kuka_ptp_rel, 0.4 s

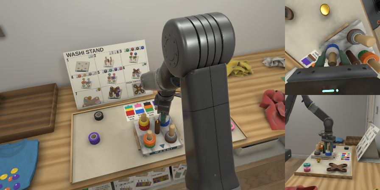R joints -3 40 89 0 50 -57, 549 -40 80, 0 0 -100, -87 50 0, 44. Torso joints 428. Base. Camera 19 176 741, 72 -16 -68, -25 -97 -3

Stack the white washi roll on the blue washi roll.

PTP_REL {A1 -0.46, A2 -2.08, A3 -1.24, A4 -0.01, A5 3.41, A6 0.72}
GRIP(59.3)
